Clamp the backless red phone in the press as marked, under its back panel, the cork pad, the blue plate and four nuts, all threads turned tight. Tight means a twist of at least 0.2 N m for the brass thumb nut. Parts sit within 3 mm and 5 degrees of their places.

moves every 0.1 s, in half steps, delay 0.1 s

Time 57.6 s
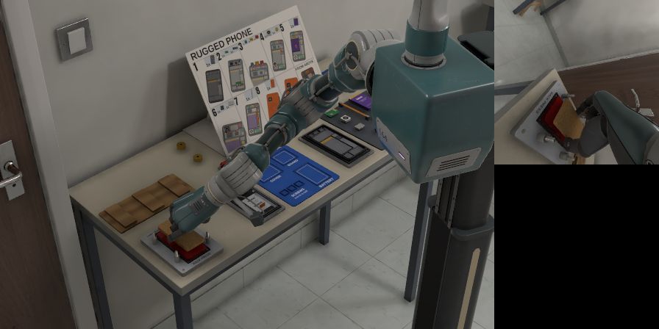C537 R455786573462583541427499432031t515515624i515576625m506545563r490543556l478542551e531744643

R506516491504504499500
R505510495t502512498
R505508497e498498502
R504506501
R502504500
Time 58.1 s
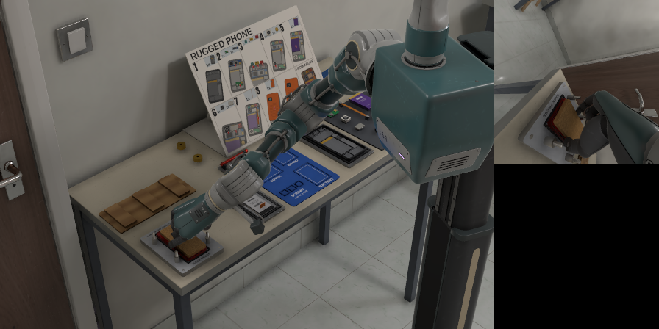C537 R456789572463582544425502434031t516514624i515576625m506545563r490543556l478542551e530747640

hold
hold
R500500502
hold
R497500503t500513499
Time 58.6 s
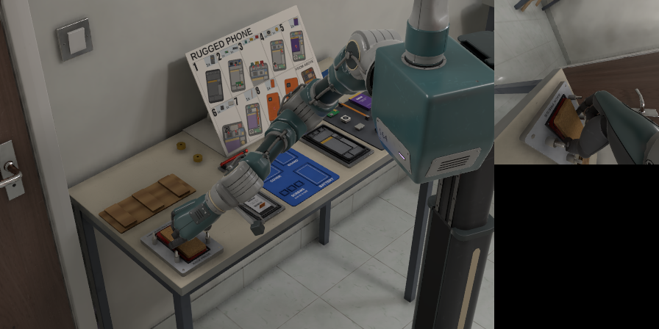C537 R456790572463582544425502434031t516514624i515576625m506545563r490543556l478542551e530746641

hold
R500500502
hold
hold
hold
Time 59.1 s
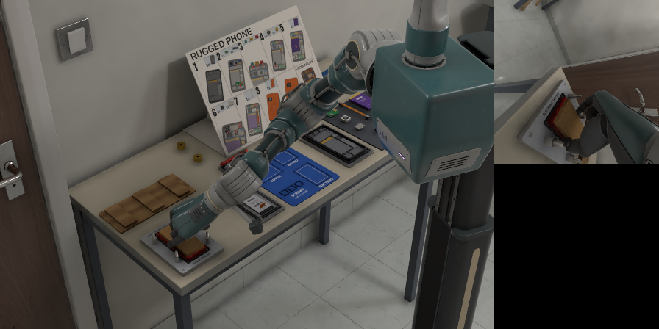C537 R455790573463582544425502434031t515514624i515576625m506545563r490543556l478542551e530746641

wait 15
Rt499512498
hold
hold
hold
hold
hold
Rt501513499
hold
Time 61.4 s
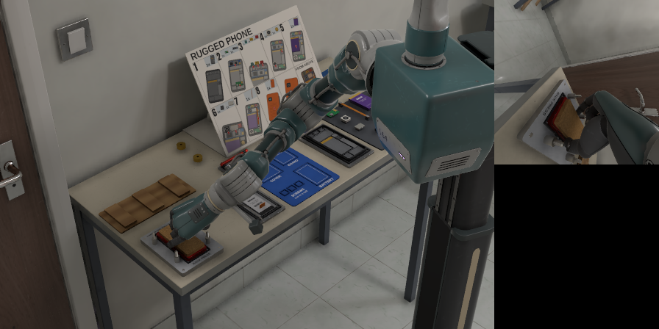C537 R455790573463582544425502434031t514514624i515576625m506545563r490543556l478542551e530746641

hold
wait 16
Rt502512498
hold
hold
hold
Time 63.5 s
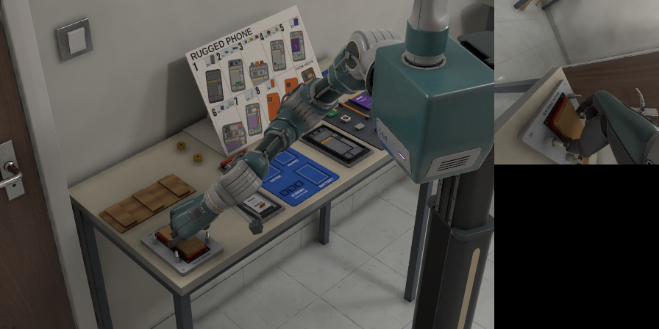C537 R455790573463582544425502434031t515514624i515576625m506545563r490543556l478542551e530746641

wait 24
Rt500513499
hold
hold
hold
hold
hold
hold
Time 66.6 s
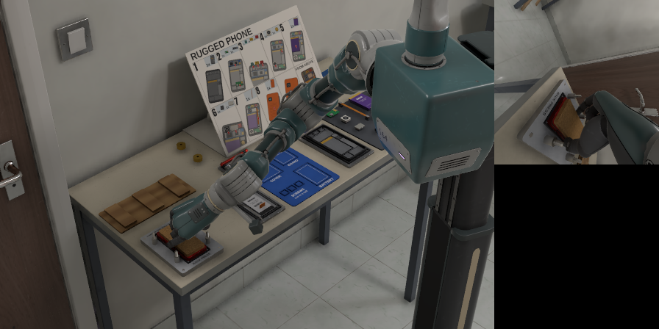C537 R455790573463582544425502434031t515514624i515576625m506545563r490543556l478542551e530746641

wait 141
Rt500512498
Rt500506500i501495500
Rt500499500i500501500
hold
Rt500498500i500502500
Rt500498500i500502500
Rt500497500i500503500
Rt500496500i500507500m500499505r500499502l500500502
Ri500505500m500498507r500498506l501498505
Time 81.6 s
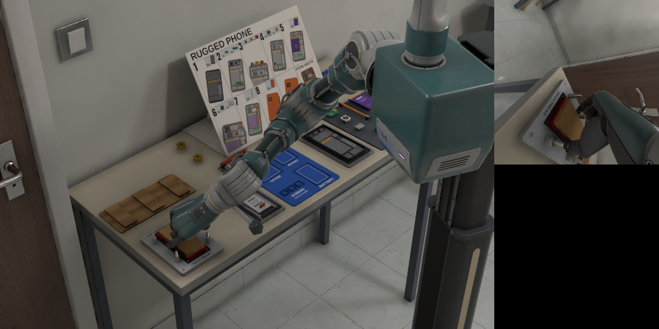C537 R455790573463582544425502434036t514511624i515580625m506545563r490543556l478542551e530746641

Rm500499509r500498505l501497505
Rm500500506r500499507l501498505
Rt501500500m500501504r500499505l500500503
Rm500500502l500500502
Rr500500502l500500502
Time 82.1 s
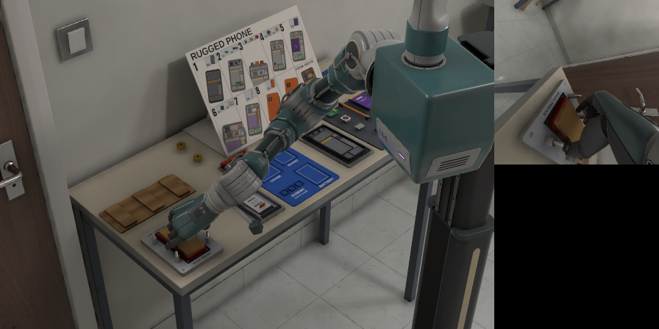C537 R455790573463582544425502434041t515508624i515585625m506544573r490541564l479539558e530746641

Rm500500501r500500501
R502492498
R502484498
R502468500
R502450500
R500448498
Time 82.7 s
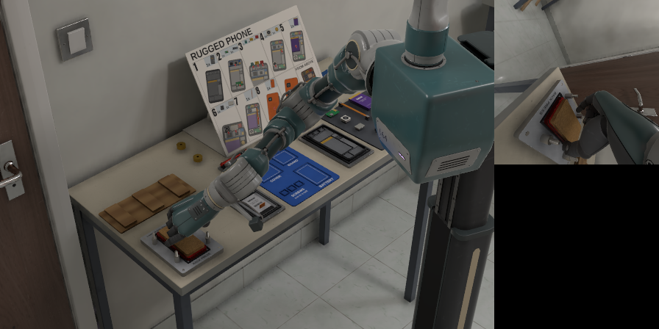C537 R455785573463582544425502434041t515508624i515585625m506544574r490540566l478539559e529745642

R500460498
R502476498
R502486498
R502492498
hold
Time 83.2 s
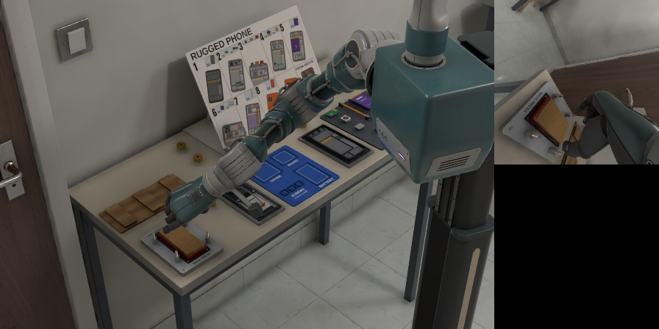C537 R455778573463582544425502434041t515508624i515585625m506544574r490540566l478539559e527743642

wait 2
Ri501502500m500500501
Rt500495501i502507501m499501514
Rt500487501i505511501m498514535
Rt500482499i506517499m499544547
Rt500485498i506511499m501554536
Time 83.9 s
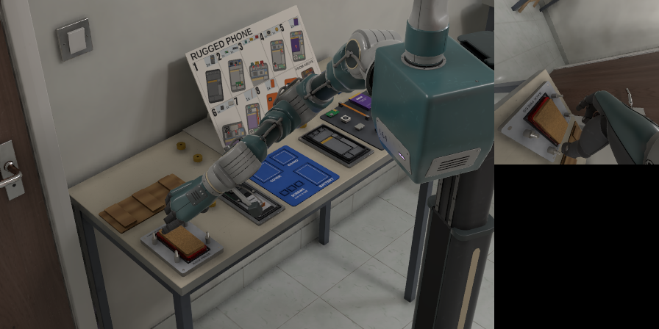C537 R455777573463582544425502434057t515499626i518594626m505548599r490540566l478539559e527743642

Ri504509498m502548516
Rm502524502
Rm501512499
Rm500505500
hold
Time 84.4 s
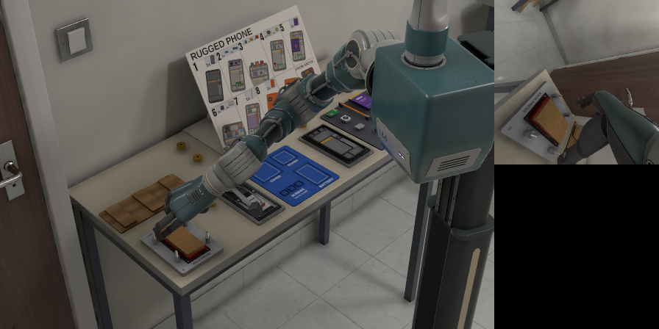C537 R455777573463582544425502434096t515488623i523605624m507603625r490540566l478539559e527743642

hold
hold
Re510510494
Re529532480
Re544546467
Re550550460
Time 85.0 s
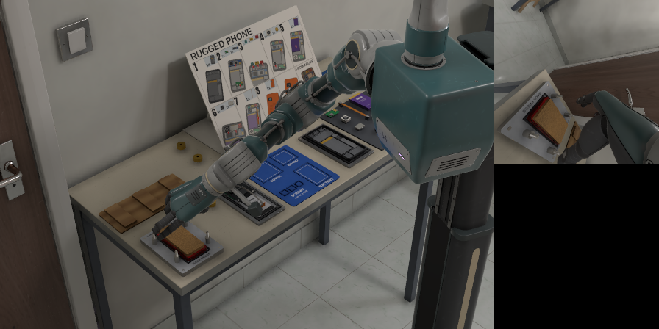C537 R455777573463582544425502434096t515488623i523606624m506606625r490540566l478539559e530746640

Re551548454
R502500500e551546448
Re549542443
Re549540437
R502500498502502500500e548536433
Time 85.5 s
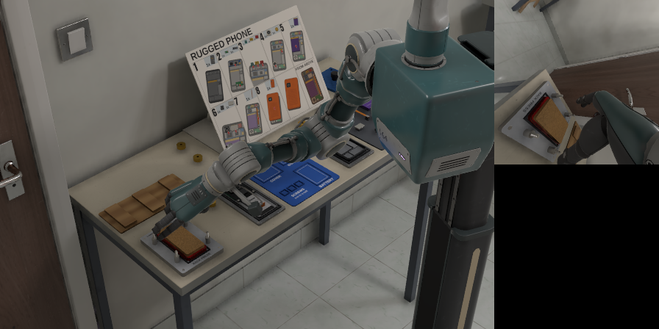C537 R455777573463582544425502434096t515488623i523606624m506606625r490540566l478539559e543759627

Re545532428
R504498501t500506502i501498501m500498500e545526428
R515498518500502500500t500512501i500493501m500493500e542516460
R527500537502506500500t500516501i500488501m500488500e540504503
R540500560502510500500i500488500m500488500e550494534
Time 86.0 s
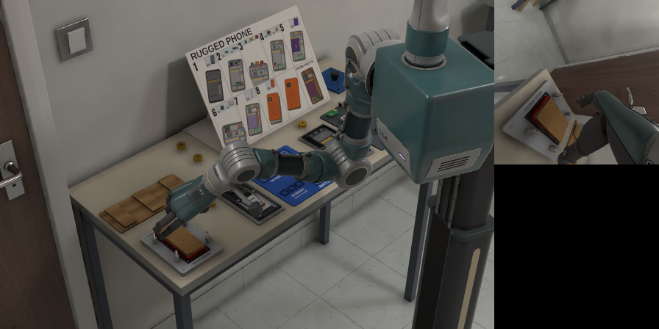C537 R456777574464582544425502434095t515493624i524603625m506604625r490540566l478539559e555767611

R551498577502512502500t500510500i500489500m500488500e564488545
R557498586500514502500t500511500i500489500m500488500
R558500589500514500500t500513500i500488500m500488500
R558500589502514500500t500505500i500489500m500488500
R558500589502514500500t500503500i500495500m500495500
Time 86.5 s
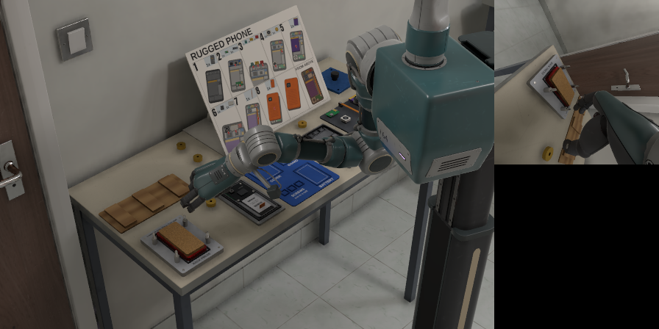C537 R469778595468582548418502443056t515513625i523584626m506585625r490540566l478539559e572763622

R558500589502516500500t500502500i500495500m500495500
R558500589502516500500m500497500
R558500589502514500500t499500500i500499500m500499500
R558500589502514500500t500509499i500495499m500495499r500500499l501500499
R558500589502514500500t500501500i500499500m500499500r500500501l501500500
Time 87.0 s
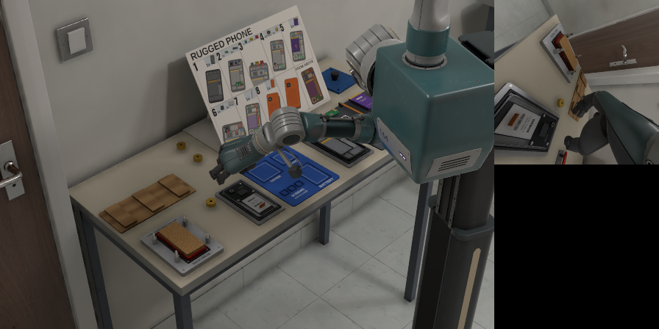C537 R484778619474581552411501454044t515517625i523576626m506576625r490540566l478539559e594752632

R558502589502516500500t500501500
R558502589502516498500i500502500r500500501e568452497
R558502589502514498500e561454491
R556500590502514500500
R556500590502514500500
